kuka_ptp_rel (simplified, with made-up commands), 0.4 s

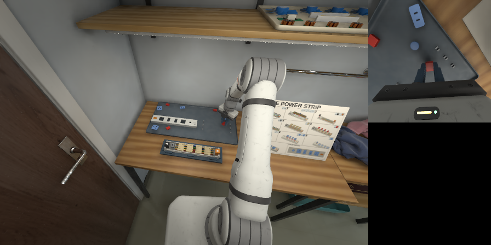R joints 9 46 94 0 41 37, 635 -88 38, 0 0 -100, -72 -70 0, 19. Torso joints 456. Base. Camera 3 153 726, 67 2 -74, 4 -100 0

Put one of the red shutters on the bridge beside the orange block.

PTP_REL {A1 -1.57, A2 -8.59, A3 7.81, A4 0.01, A5 0.62, A6 -4.84}
GRIP(0.0)
